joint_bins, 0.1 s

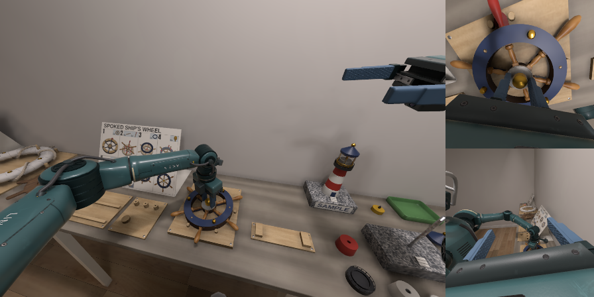R joints 50 47 13 107 -54 86 -25, 373 -246 486, 19 98 -7, 97 -18 13, 110. L joints 83 15 -95 75 -95 82 15, 514 43 48, 0 0 -100, -71 -71 0, 36. Torso joints 372. Base. Camera 120 -2 516, 86 -2 -51, -2 -100 0

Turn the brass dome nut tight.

128 128 128 128 128 128 128 255 127 128 129 128 127 129 170 84 128 128 128 128
